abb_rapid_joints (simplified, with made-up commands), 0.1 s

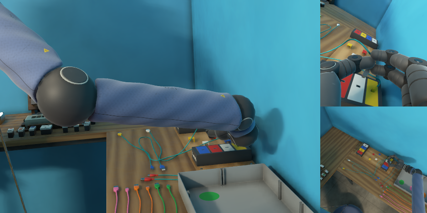R joints 41 45 -52 70 -46 45 90, 861 -224 137, 20 97 -17, 90 -11 43, 0, tips 0 -9 159, 15 4 160, -15 4 160. Torso joints 861. Base. Camera 340 -1481 537, 23 94 -24, 97 -25 -6
MoveAbsJ [40.5,44.8,-51.7,69.8,-45.9,45.0,90.5], v10, fine, tool0;
g_MoveTo 0.0;
Set_thumb [0.0,-8.8,159.0];
Set_index [15.2,3.6,160.4];
Set_middle [-15.2,4.3,160.2];
Set_torso [861.1];
Set_base [0.0,0.0,0.0];

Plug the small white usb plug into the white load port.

MoveAbsJ [40.2,42.8,-53.3,64.2,-44.8,51.8,85.3], v300, fine, tool0;
Set_thumb [0.0,-0.9,153.7];
Set_index [15.2,-2.3,156.4];
Set_middle [-15.2,-3.0,156.0];
Set_base [0.1,0.0,0.0];
